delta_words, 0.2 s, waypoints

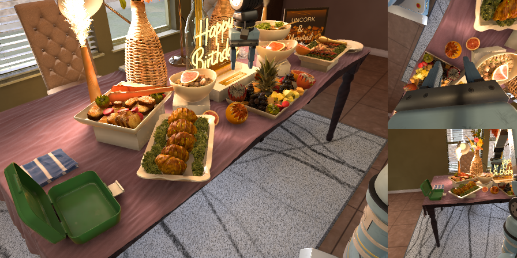R 159 379 945, 0 100 -1, -100 0 -4, 52. Camera 644, -2 57 82, 100 3 0

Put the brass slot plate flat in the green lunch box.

R right 10 away 104 cw 12
